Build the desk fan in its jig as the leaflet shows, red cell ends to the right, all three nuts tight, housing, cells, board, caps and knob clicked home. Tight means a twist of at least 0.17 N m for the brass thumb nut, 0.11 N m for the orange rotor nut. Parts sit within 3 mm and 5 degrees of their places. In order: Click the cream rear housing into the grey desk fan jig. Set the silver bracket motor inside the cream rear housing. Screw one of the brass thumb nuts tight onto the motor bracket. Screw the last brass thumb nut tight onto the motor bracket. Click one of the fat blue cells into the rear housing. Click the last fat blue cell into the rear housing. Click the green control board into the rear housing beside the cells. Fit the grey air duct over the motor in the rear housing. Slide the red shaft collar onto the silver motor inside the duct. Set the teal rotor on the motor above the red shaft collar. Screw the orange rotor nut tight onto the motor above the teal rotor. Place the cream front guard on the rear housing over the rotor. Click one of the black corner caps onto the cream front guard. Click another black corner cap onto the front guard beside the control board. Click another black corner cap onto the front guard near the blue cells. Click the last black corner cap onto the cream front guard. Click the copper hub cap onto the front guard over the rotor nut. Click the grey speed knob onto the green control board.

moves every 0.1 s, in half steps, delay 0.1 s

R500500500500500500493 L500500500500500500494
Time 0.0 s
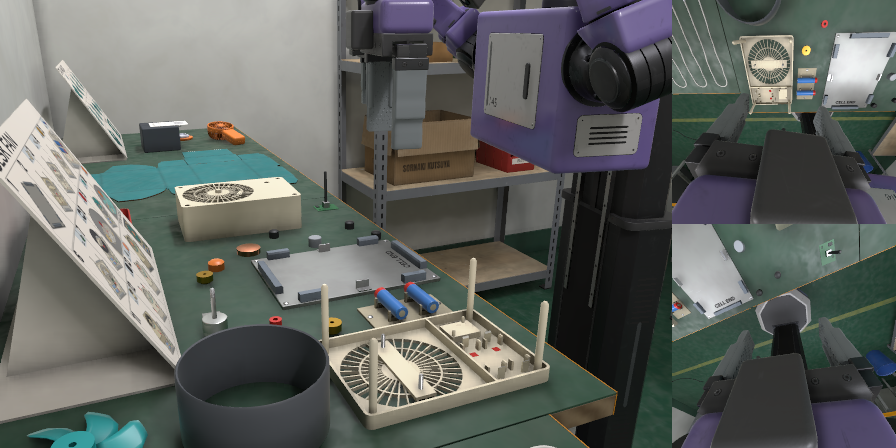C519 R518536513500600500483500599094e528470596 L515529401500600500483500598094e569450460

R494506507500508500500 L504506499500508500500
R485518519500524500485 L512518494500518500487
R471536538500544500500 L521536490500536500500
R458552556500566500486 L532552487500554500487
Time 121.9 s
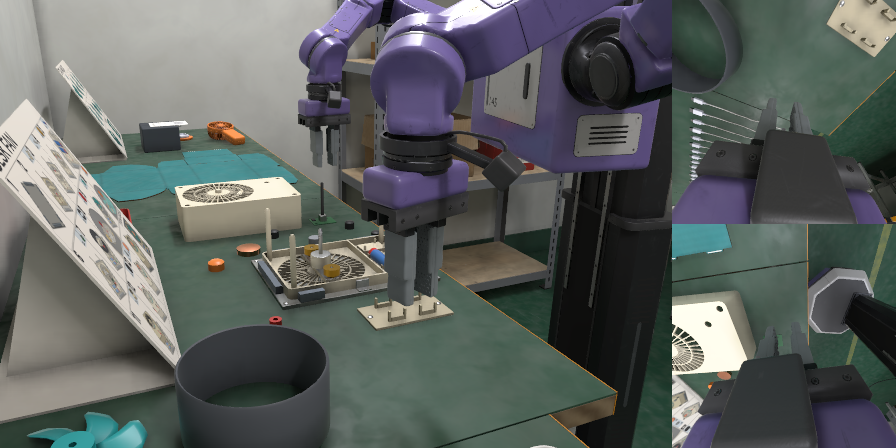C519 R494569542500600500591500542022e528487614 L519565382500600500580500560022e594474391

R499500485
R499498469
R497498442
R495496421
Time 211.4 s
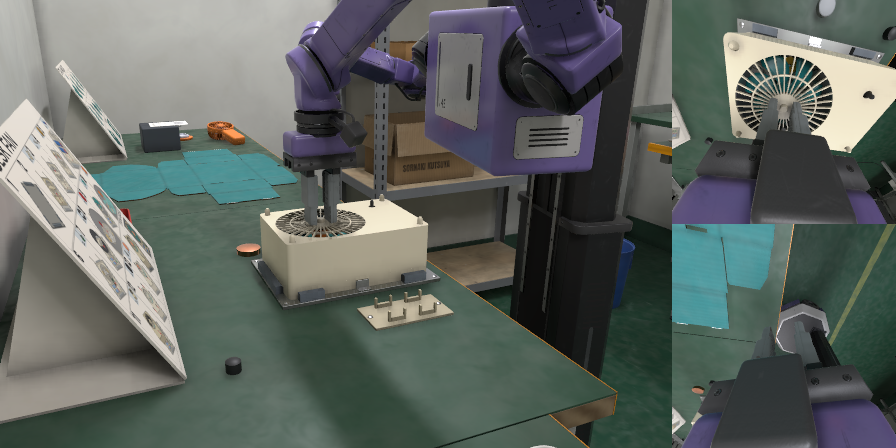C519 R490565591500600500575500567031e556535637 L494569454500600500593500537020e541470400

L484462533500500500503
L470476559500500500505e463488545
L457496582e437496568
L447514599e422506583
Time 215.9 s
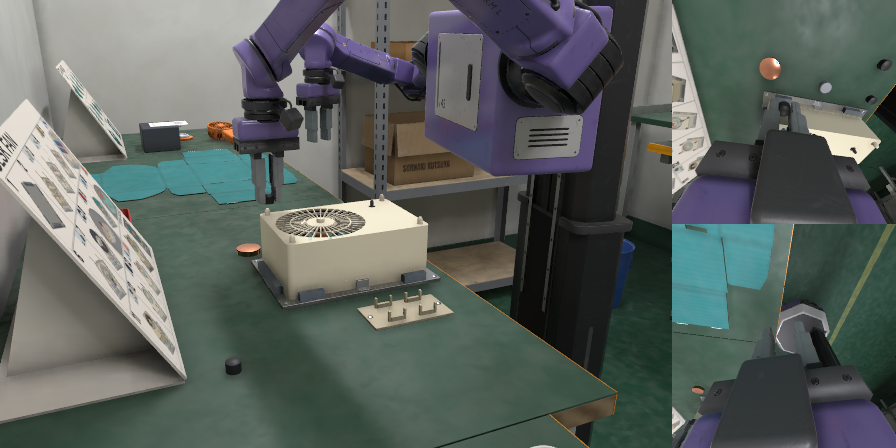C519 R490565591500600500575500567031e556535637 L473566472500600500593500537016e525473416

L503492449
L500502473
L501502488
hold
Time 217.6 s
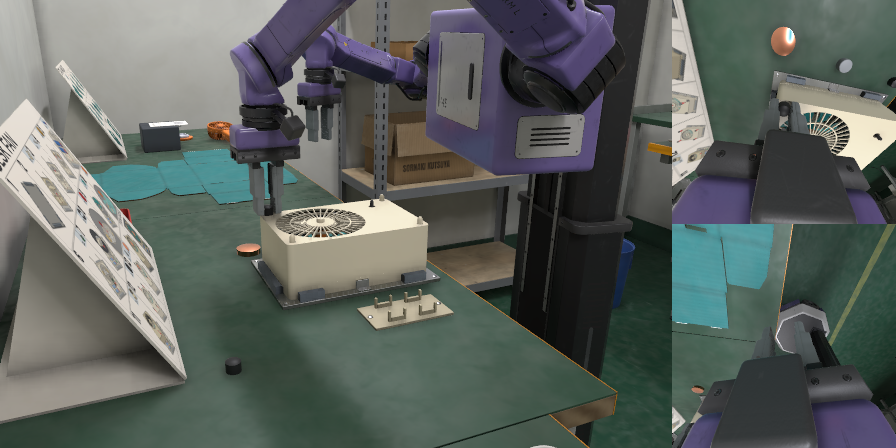C519 R490565591500600500575500567031e556534637 L473569464499600500592501538016e526474412

L500518500
L500510500
L500504500500500498510
L500502500
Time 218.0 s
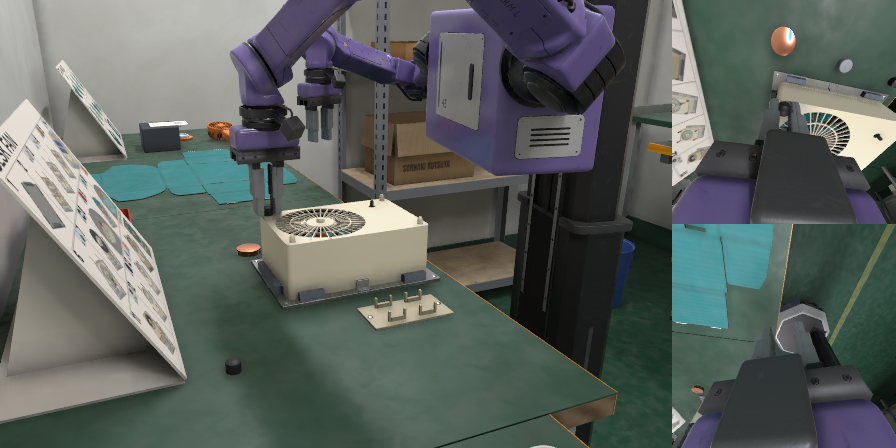C519 R490565591500600500575500567031e556535637 L473569464500600501592500538016e526475412

hold
hold
hold
hold
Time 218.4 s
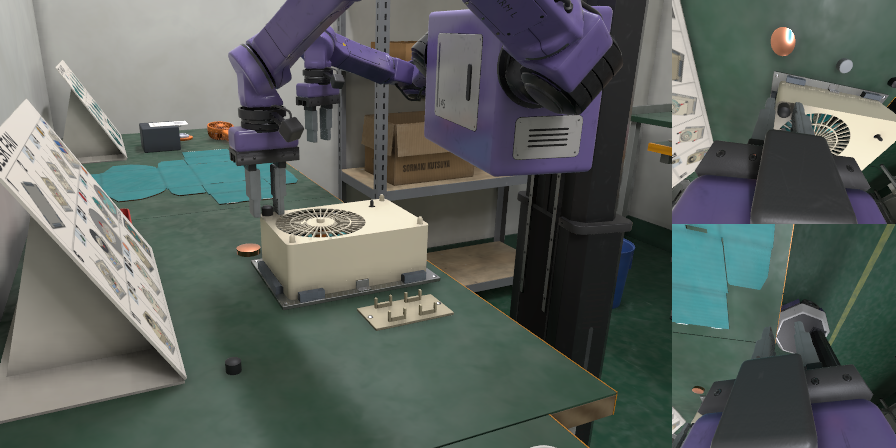C519 R490565591500600500575500567031e556535637 L473569464500600500592500538026e526475412

hold
R497504479500514500500 L500480500
R494508455500530500500 L501462496
R490514420500554500500 L505450479500496500500
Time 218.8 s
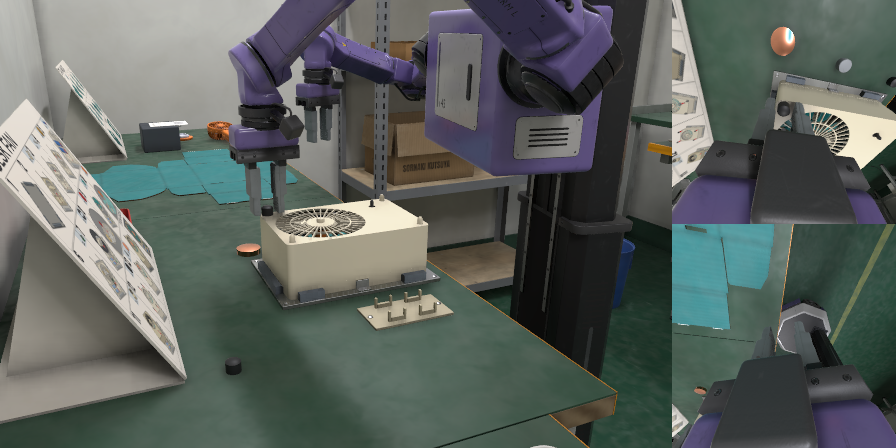C519 R489566588500600500579500561031e553534637 L473567464500600500592500538026e527473412

R489518397500570500500e411446502 L511456453500492498500
R491520387500578502500e401388502 L517474426500488498500
R494520390500580502500e400328489 L521492406500484498500
R501520387498582502500e393306463 L527504391498482500500
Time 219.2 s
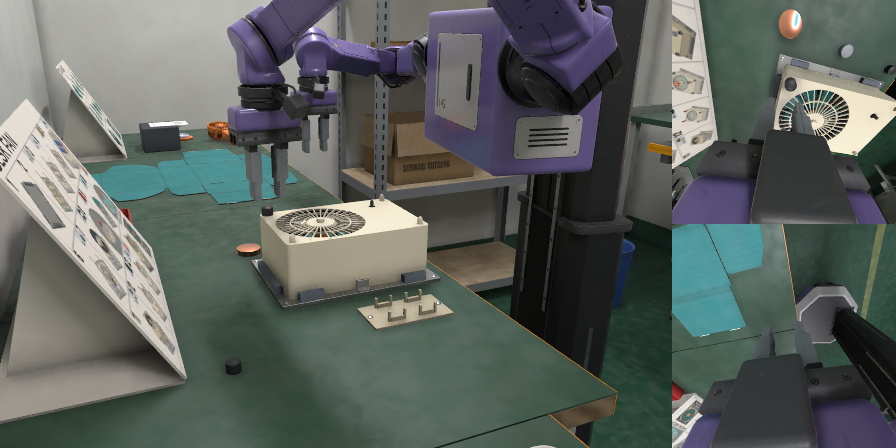C519 R488569570500600501597500523031e537517638 L476561453500600501590499544026e535472405

R508522383498586502500e388332435 L529506382498480500500e565516431
R514522386496580499500e392386424 L530506378498478500500e571522430
R515520397496570499500 L529508375500478500503
R515516417496556501500 L529508375500478500500
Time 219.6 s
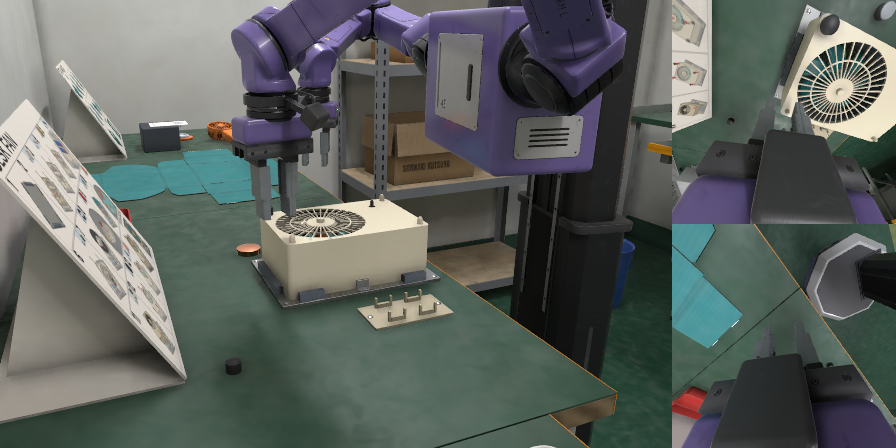C519 R489573552500600502597500476031e518492626 L480562432500600501584500555029e547475393

R515512434496548501500 L530508376498478500500
R518514428496552501500 L530506376498478500500e573536451
R526516412498566502500 L529506375498478500500e570542454
R536522395498578500500 L527506373498478498500e567546460
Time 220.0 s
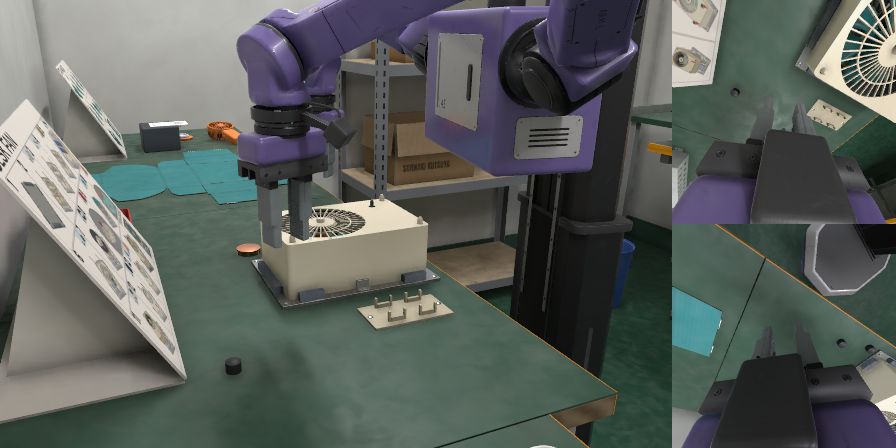C519 R492575539500600501584501446031e507489615 L486563411499600501576500565029e561481383

R545522385498584500500 L527508371498476498500
R551524384498586500500 L529508373498478498500
R556522388498586502500 L530506380498478500500
R553520403498576502500 L526504397498482500500e543540481
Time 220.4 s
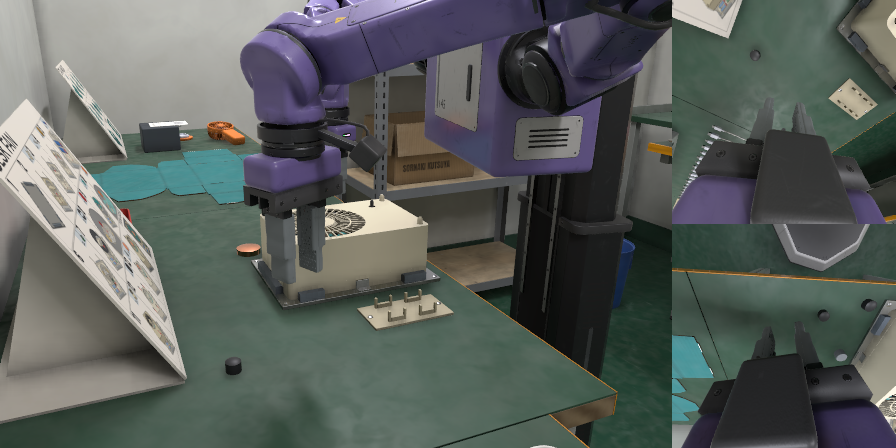C519 R500579520500600501547501412031e493489595 L491565390500600501566499575029e571489378

R544516424498560500500 L519504418498486500500
R529510453498538500500 L512502447498490500500
R515504479
R505502495 L502498492
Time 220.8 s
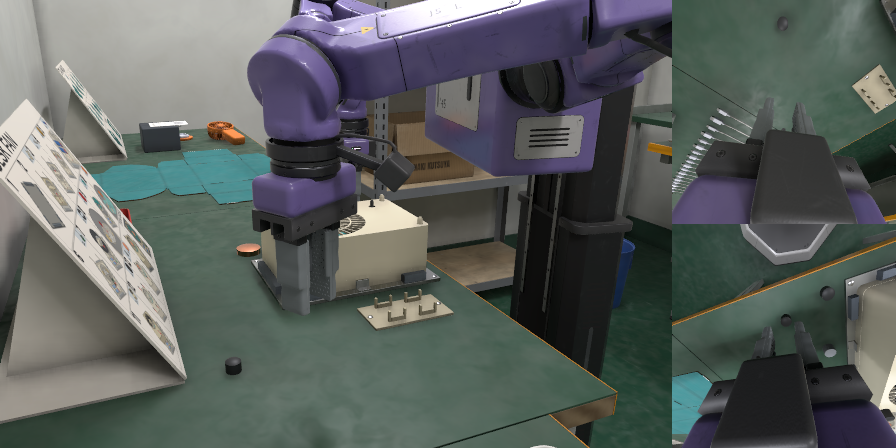C519 R506581510500600501521501402031e488492584 L493565378500600501561499579029e575494376

hold
hold
hold
hold
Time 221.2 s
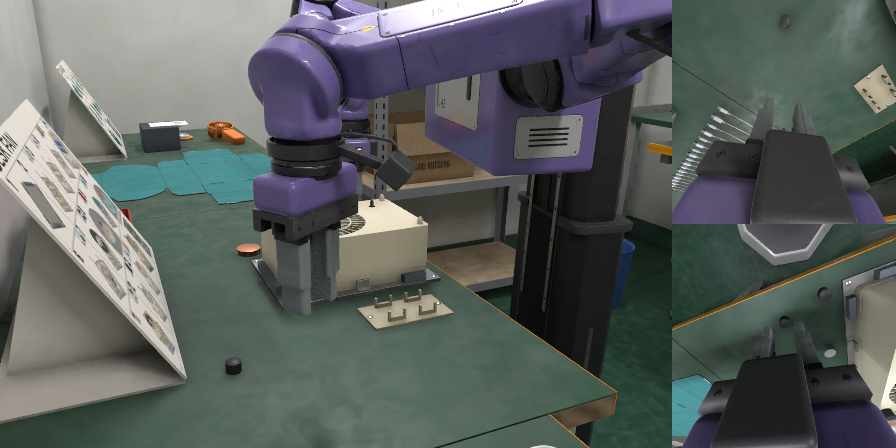C519 R507581509500600500520500402031e488492584 L493565378500600500561500580029e575494376

R498516500
R496532499
R496542499
R498542500
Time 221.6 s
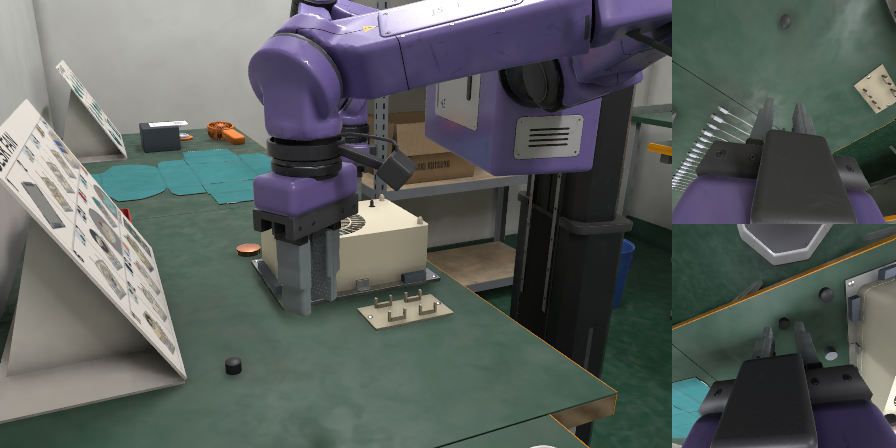C519 R506586509500600500520500402031e487494582 L493565378500600500561500580029e575494376

R498534500
R500526500498500500500
R500514500
hold
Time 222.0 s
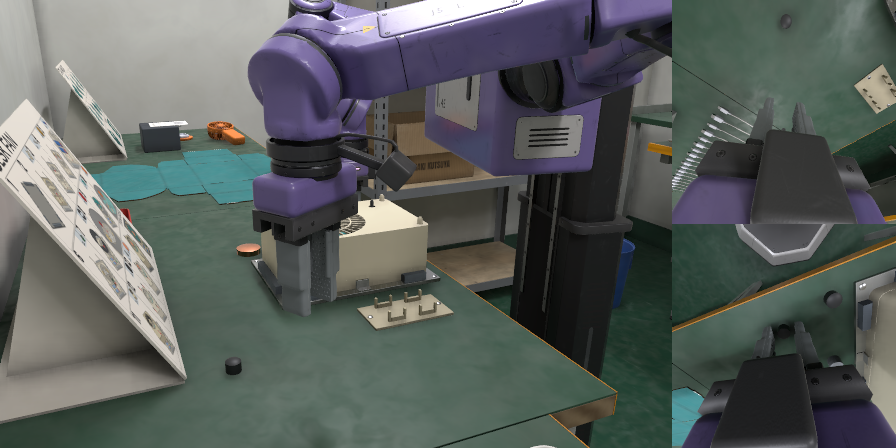C519 R506591509500600500520500402031e486497581 L493565378500600500561500580029e575494376

hold
R500500500500500500469
hold
hold
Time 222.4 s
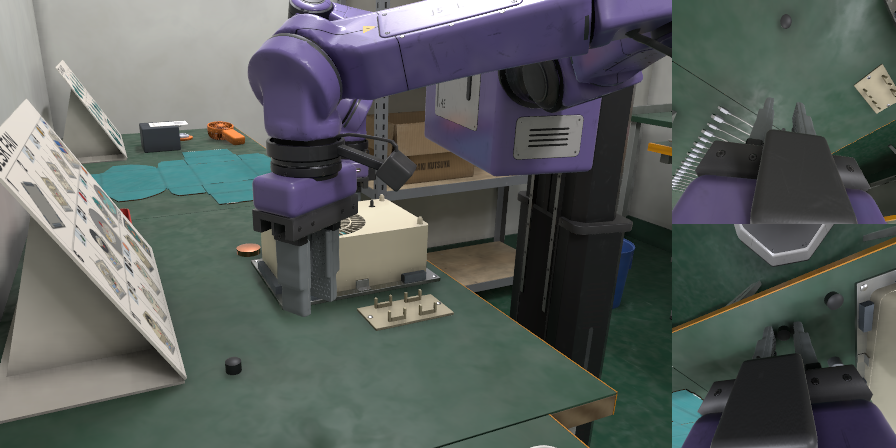C519 R506591509500600500520500402017e486497581 L493565378500600500561500580029e575494376

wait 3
R501478496
R505456489500496500500
R516428467500490500500
R528414441500484500500
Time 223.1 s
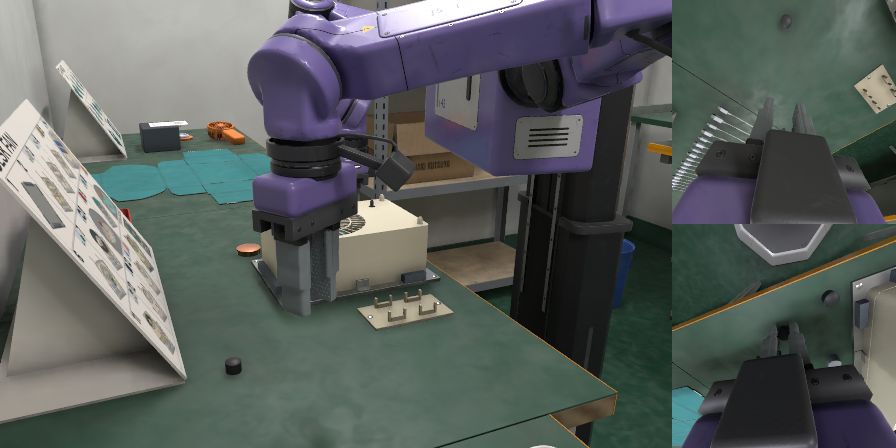C519 R506586508500600500521499402017e487494581 L493565378500600500561500580029e575494376

R539406421500478500500 L500500500
R541408411500476500500
R543416409500474500500
R543430411500476500500
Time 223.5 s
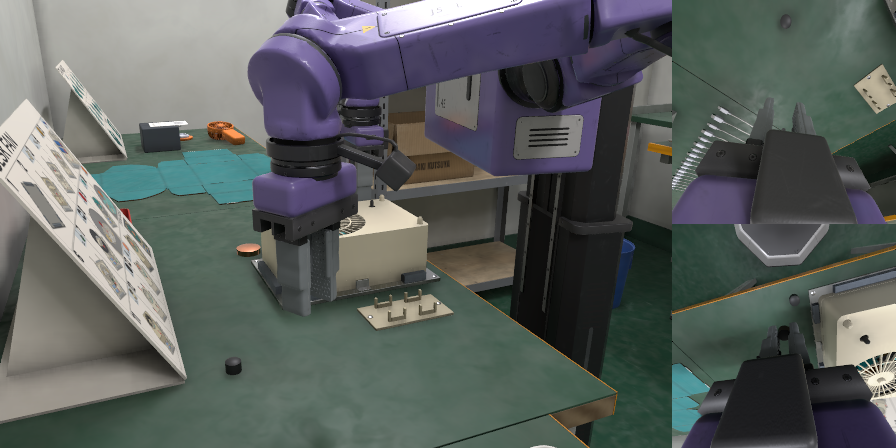C519 R512571495500600500534500406017e488487568 L493565378500600500561500580029e575493376

R535456426500480500500
R527482445500486498500
R513498468498492498500
hold
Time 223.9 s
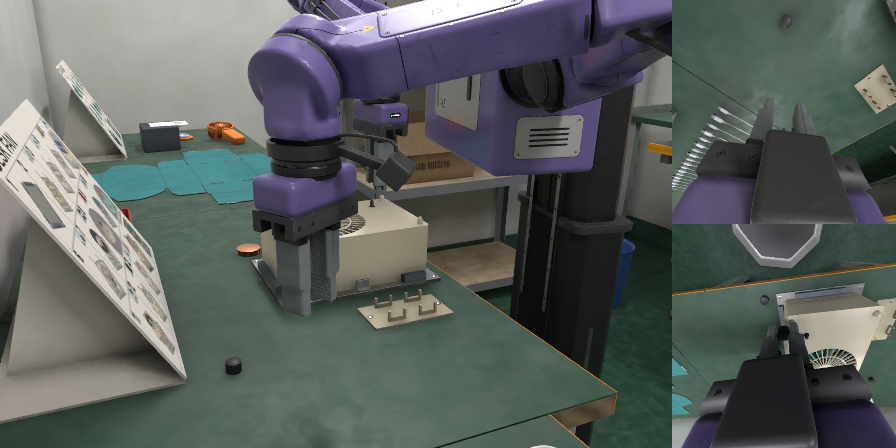C519 R518563482500600501544501410017e490485557 L493565378500600500561500580029e575493376

R500502498
hold
hold
R502508502502500502500
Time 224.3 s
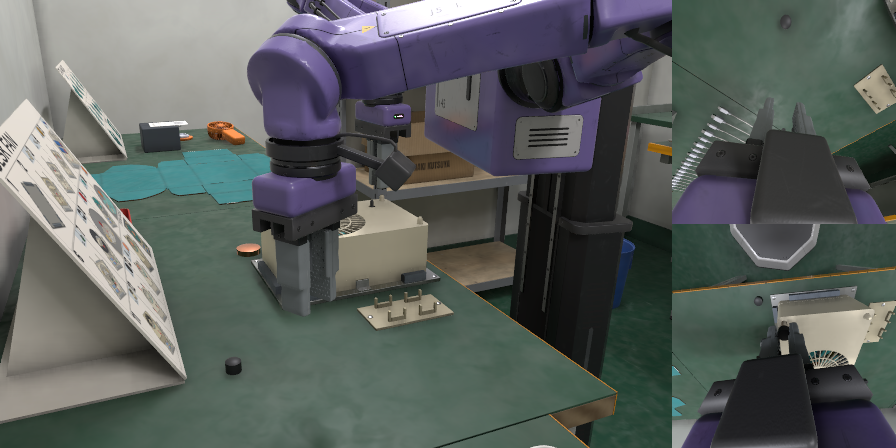C519 R519564482501600500545499411017e490485557 L493565378500600500561500580029e575493376

R502518502
R502524502
R500524500
R500522500
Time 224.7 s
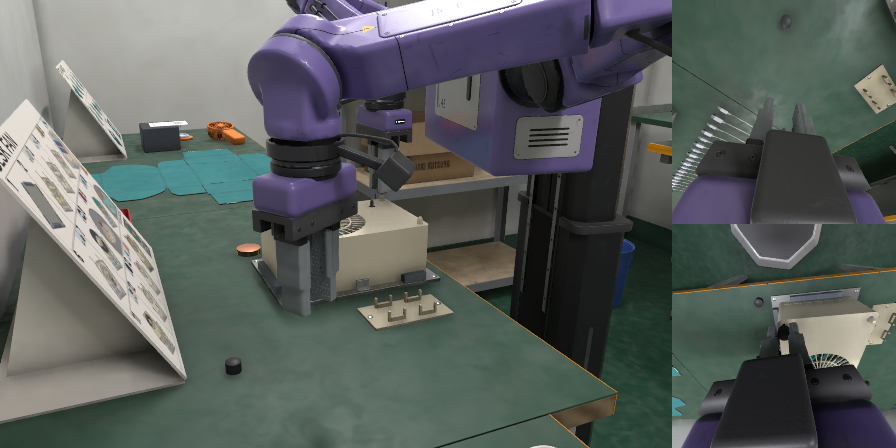C519 R519566482500600500545501411017e489486556 L493565378500600500561500580029e575493376

R500522500
R500522500
R500522500
R500530502
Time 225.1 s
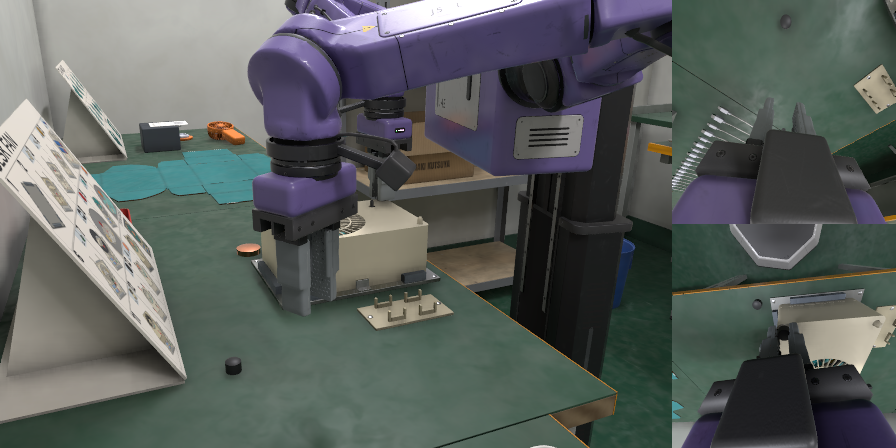C519 R519569482499600500545500411017e489487555 L493565378500600500561500580029e575493376

R500534502
R500528502
R500518502
R500506502
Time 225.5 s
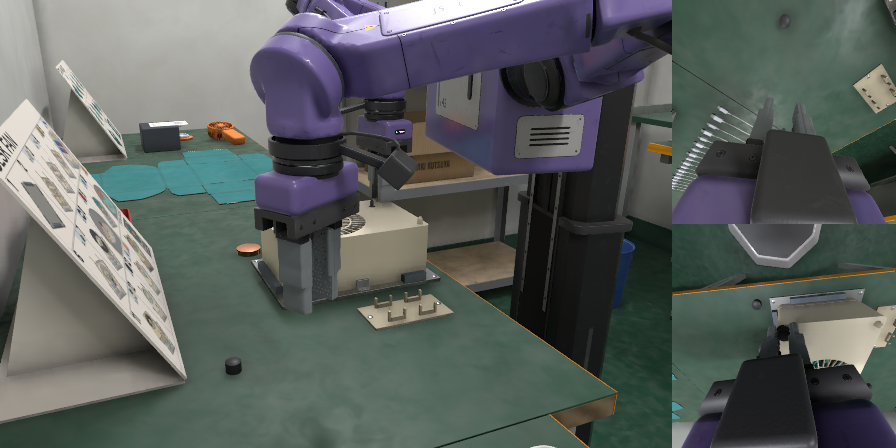C519 R519569482499600500545500411017e489488555 L494565378500600500561500580029e575493376

R500500502500500500510
R500498500
R500498500500500500500
hold
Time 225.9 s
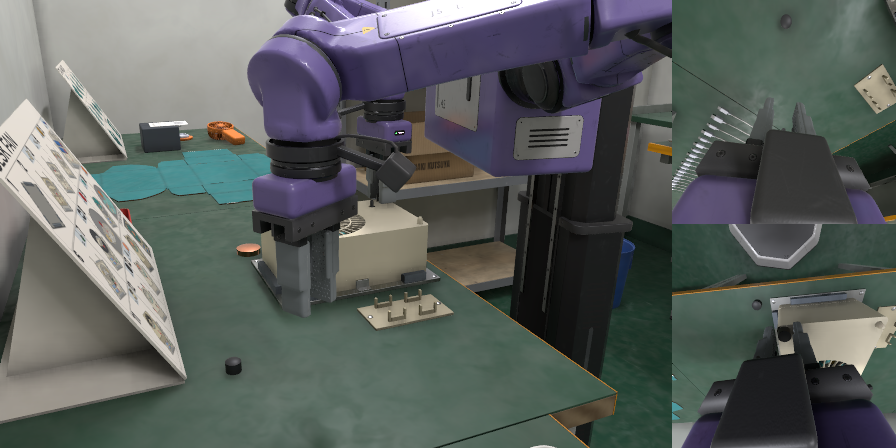C519 R519570482499600500545500411027e489488556 L493565378500600500561500580029e575494376

hold
hold
R500480500500498500500
R500462502500494500500
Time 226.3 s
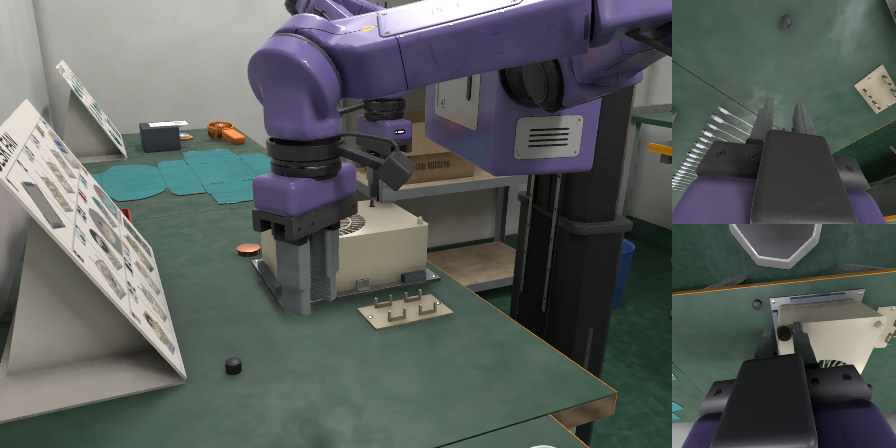C519 R519569482500600500545500411027e489487556 L493565378500600500561500580029e575493376

R500452508500478500500
R500462516500460500500
R499478522500438500500
R498492528500424500503
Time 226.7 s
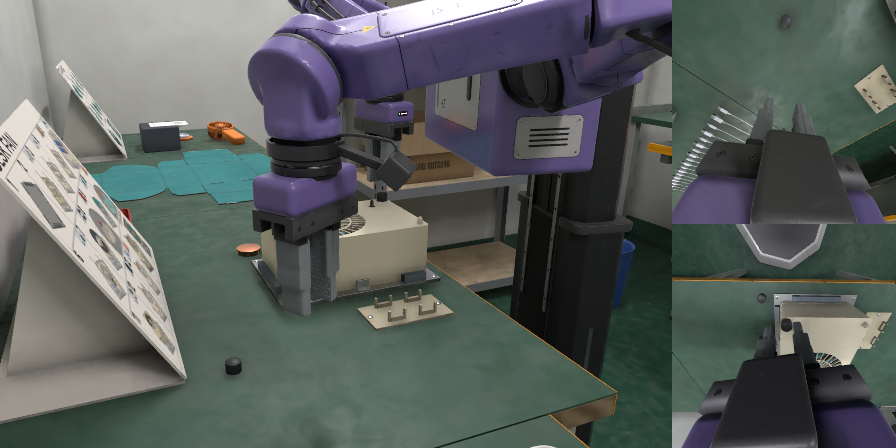C519 R519562484499600500562500422027e490484559 L493565378500600500561500580029e575493376

R497500530500416500500
R497506530500416500500
R496506526500430500500
R497508520500444498500
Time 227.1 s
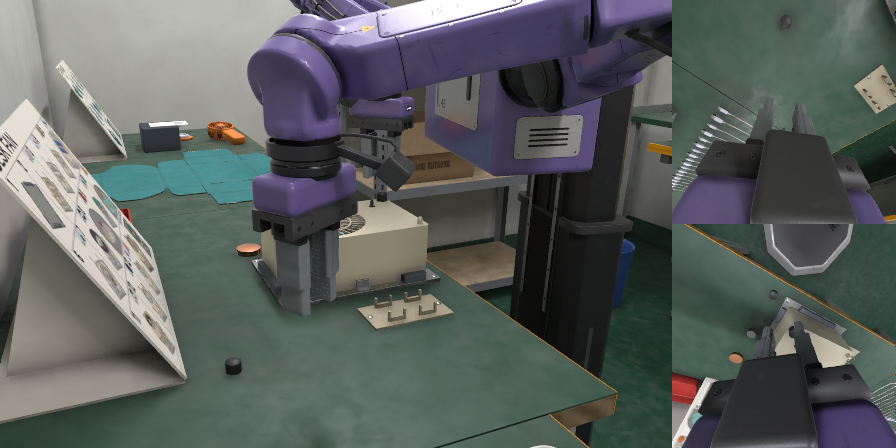C519 R518562489499600499592500460030e490483564 L493565378500600500561500580029e575493376

R498518516500456498500
R500534516500456500500
R499564520500446500500
R499588522500436500500
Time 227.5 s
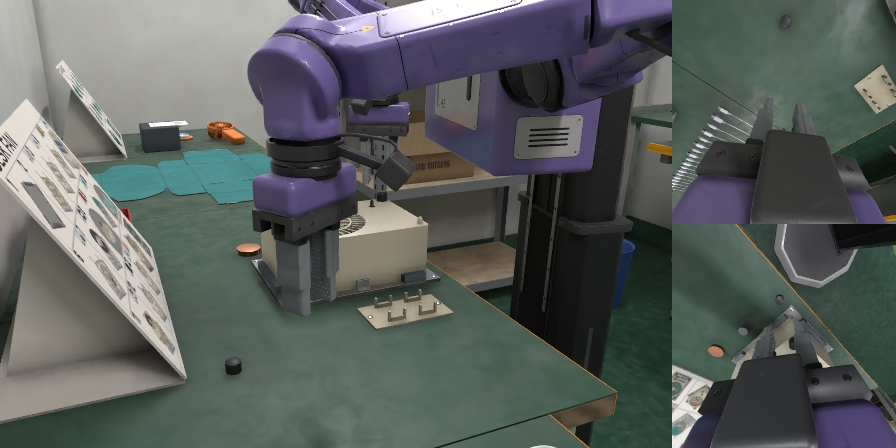C519 R518568492500600499599500488030e489485566 L493565378500600500561500580029e575493376

R499590522502438500500
R498572518500450500500
R499540512500470500500
R501518506
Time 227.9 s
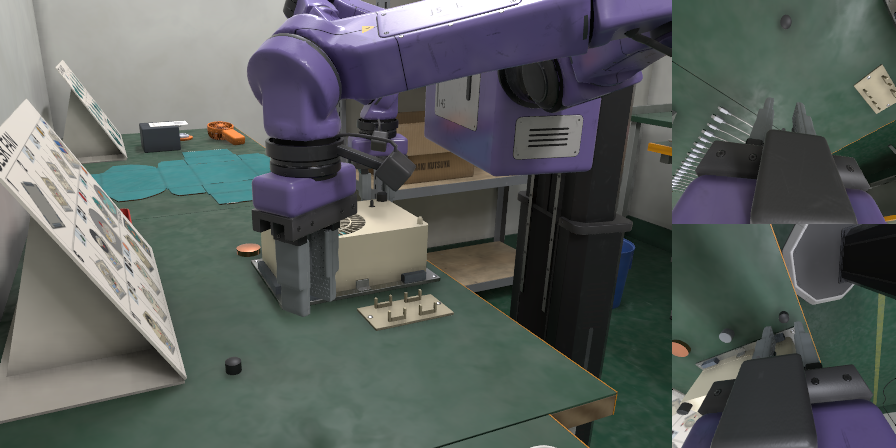C519 R518581495500600500598500519030e487490565 L493565378500600500561500580029e575493376

hold
hold
hold
R500516498
R500532498500502502500
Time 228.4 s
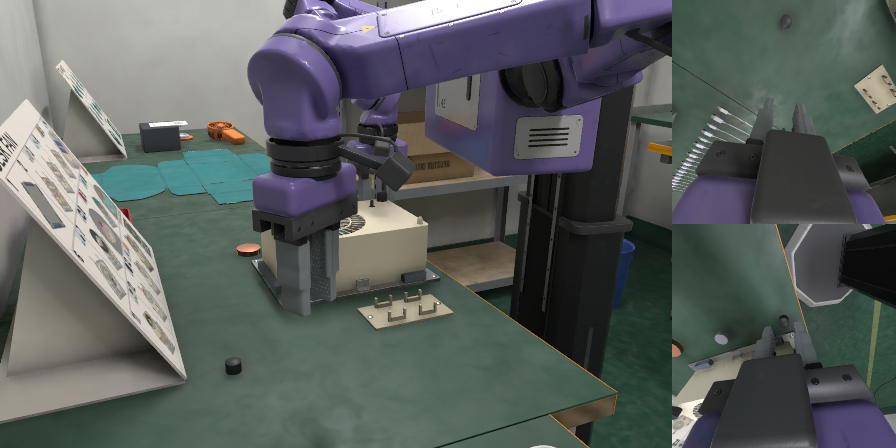C519 R518582495500600500598500521030e487491565 L493565378500600500561500580029e575493376

R500542498
R498540500
R500534500
R500526500
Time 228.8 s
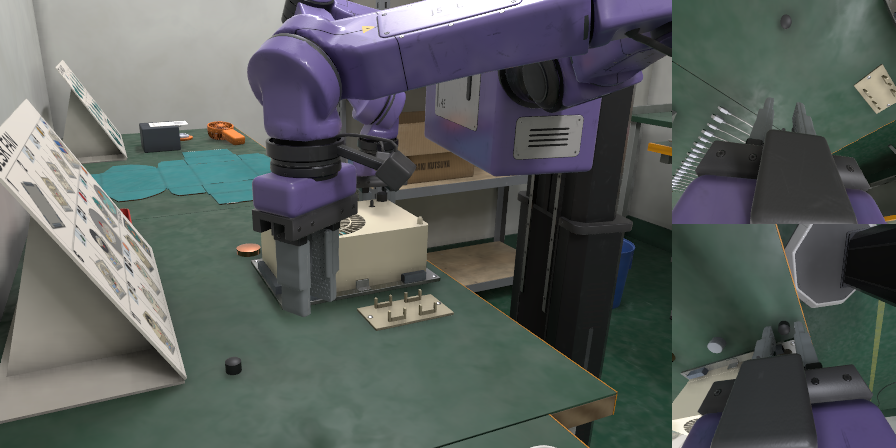C519 R518589495500600500598500520030e486494562 L493565378500600500561500580029e575493376

hold
R500506500
hold
R500500502500500500470
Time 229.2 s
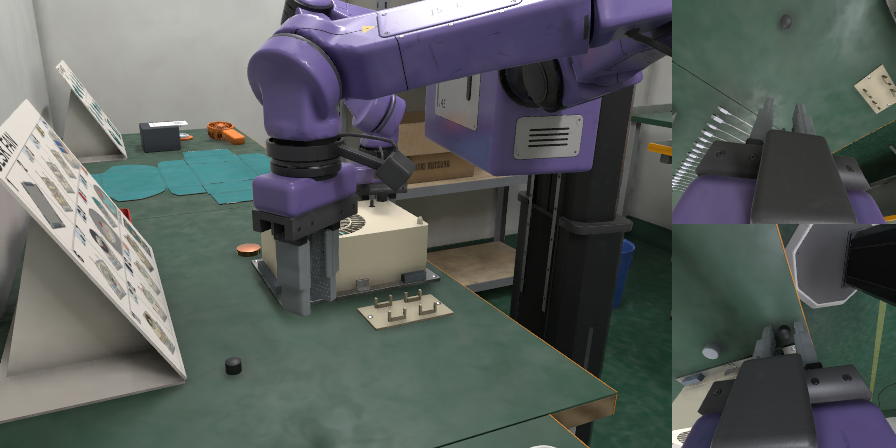C519 R518591495500600500598501520030e486495561 L493565378500600500561500580029e575493376

hold
hold
R500500500
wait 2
R500480500
R500456498
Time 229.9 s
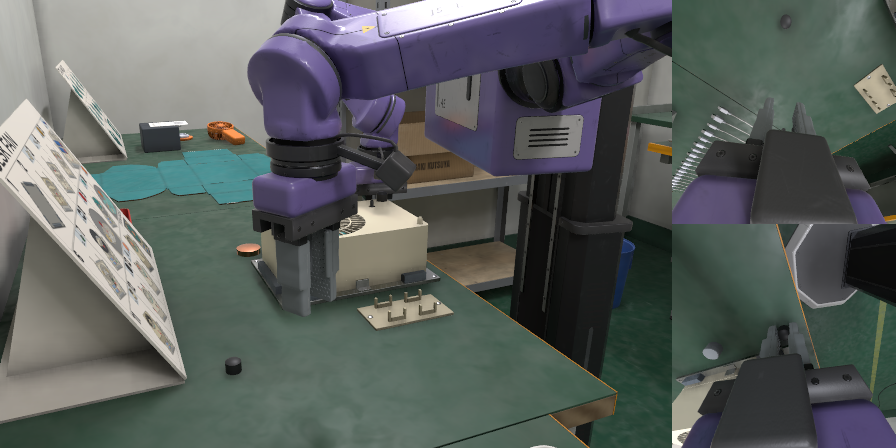C519 R518591495500600500598500520016e486495561 L493565378500600500561500580029e575493376

R504422493
R506400485
R508384475
R510382463
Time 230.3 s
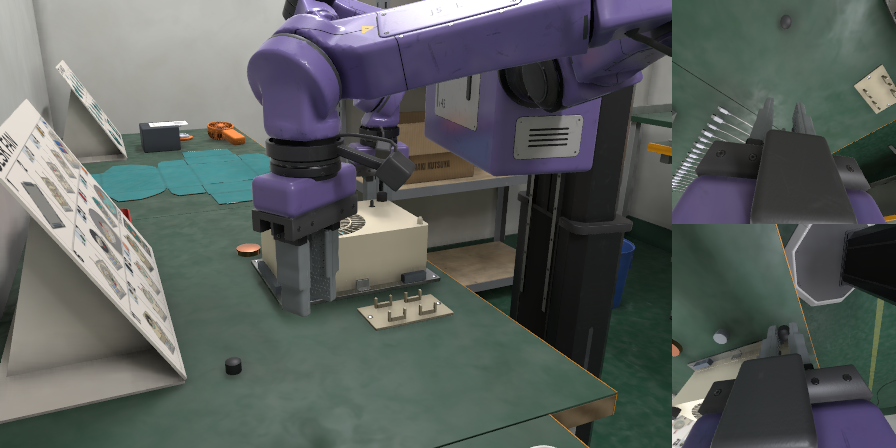C519 R518577493499600500598501520016e488487564 L493565378500600500561500580029e575493376

R517394442
R524410423
R531440400e526476412
R536466387e530488394
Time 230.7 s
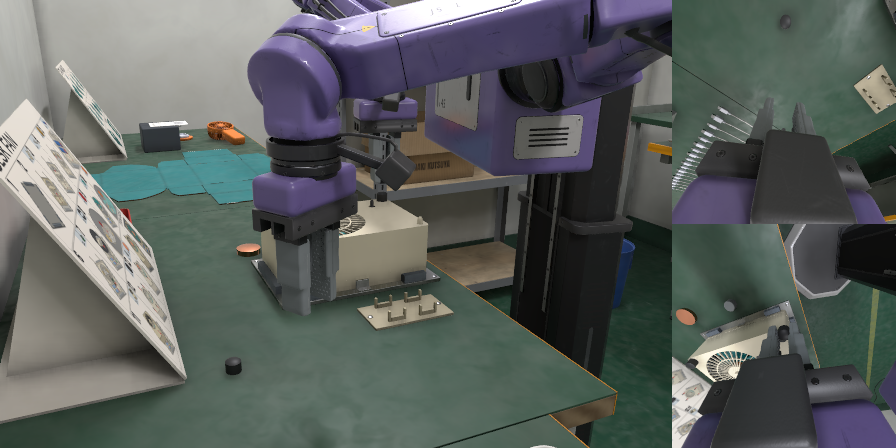C519 R521559483499600500598501520016e492481556 L493565378500600500561500580029e575493376

R538488379
R536498379
R534510389
R528522404
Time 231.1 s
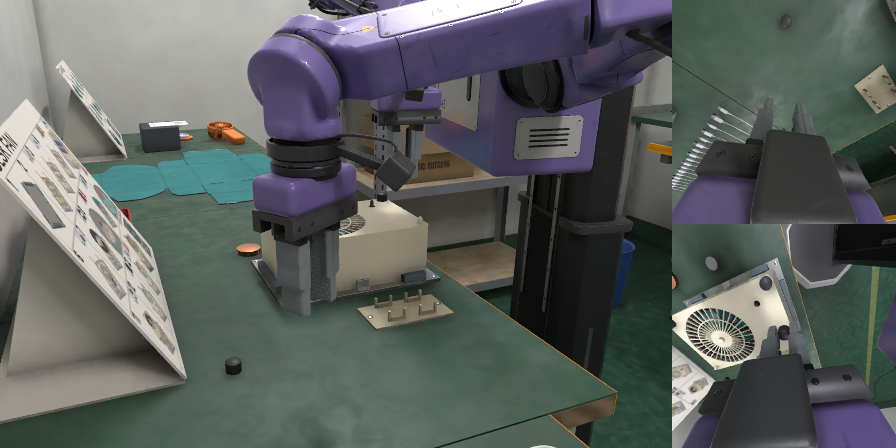C519 R527557463500600501598500520016e499482536 L493565378500600500561500580029e575493376

R519534435
R510542463
R503534486
hold
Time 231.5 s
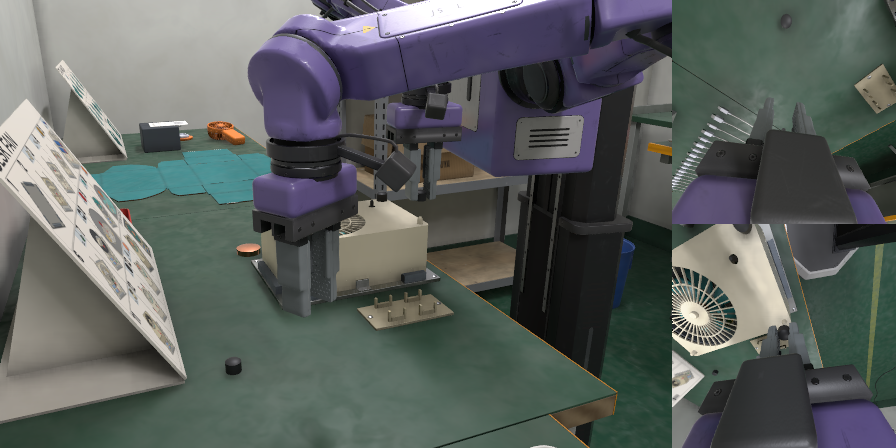C519 R530561452500600500598500520016e502485528 L493565378500600500561500580029e575493376

hold
hold
hold
R500508502
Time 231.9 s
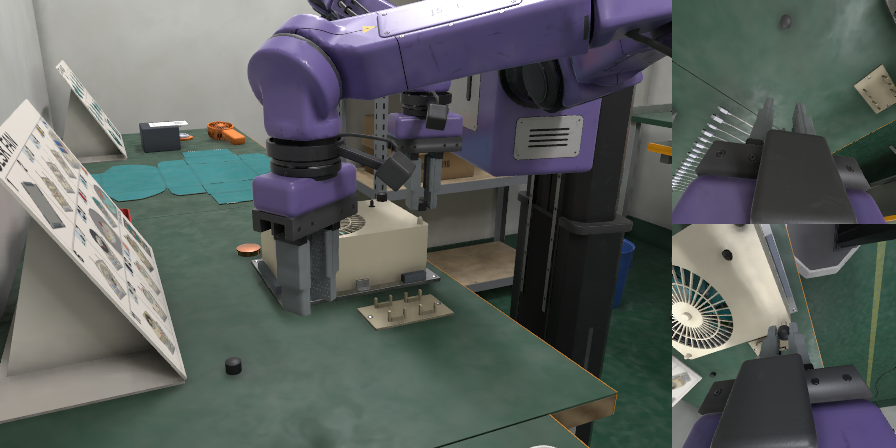C519 R531564452500600500598500520016e501487527 L493565378500600500561500580029e575494376

R500516502
R500524502
R500524502
R500522500
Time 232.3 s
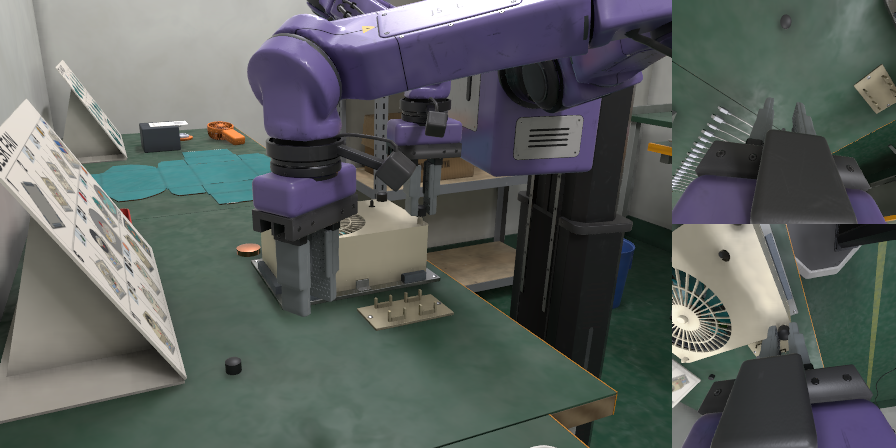C519 R530567452500600500598500520016e501488527 L493565378500600500561500580029e575494376

R500520500
R500522500
R500522502
R500530502
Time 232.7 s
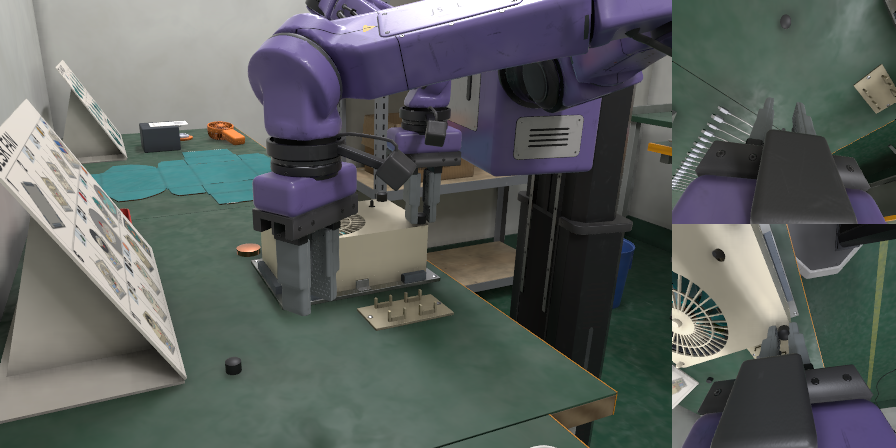C519 R531569452499600499598501520016e501489526 L493565378500600500561500580029e575493376

R500532502
R500526502
R500518502
R500510502
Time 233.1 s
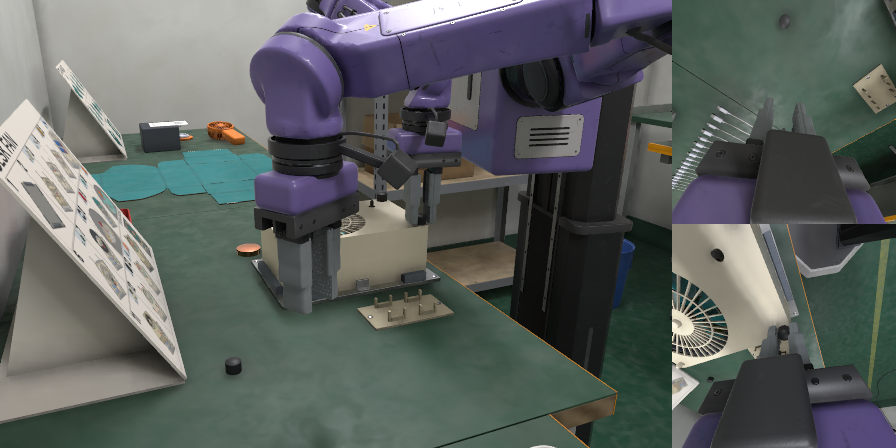C519 R531569452499600499598501520016e501490526 L493565379500600500561500580029e575494376

R500502502502500498510
hold
R500498500
hold
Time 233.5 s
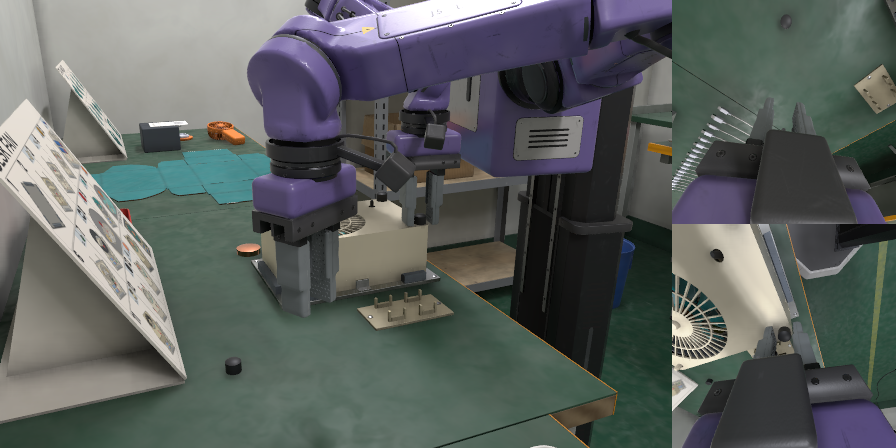C519 R530570452500600500598500520026e501490526 L493565378500600500561500580029e575494376

hold
hold
hold
R500478502 L486510507
R496456507 L470522516
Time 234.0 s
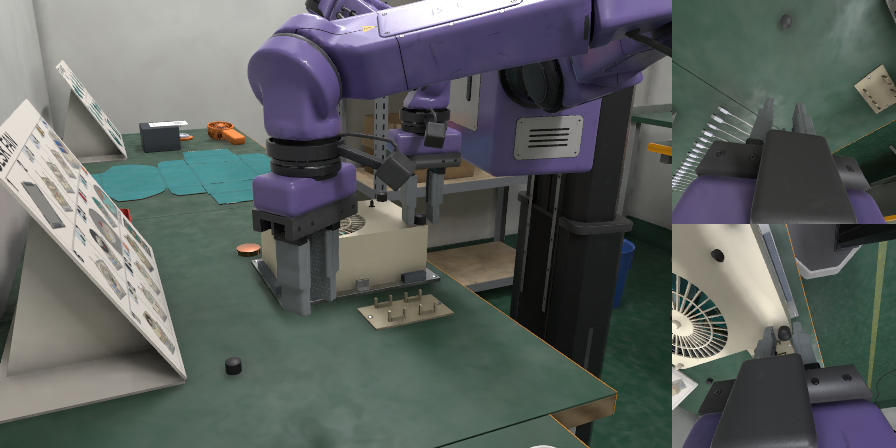C519 R530569452500600500598500520026e501489527 L493565378500600500561500580029e575493376

R487448530 L446538531
R474460558 L427552541
R459478591e465470589 L413560548
R448494611e461474608 L413562550
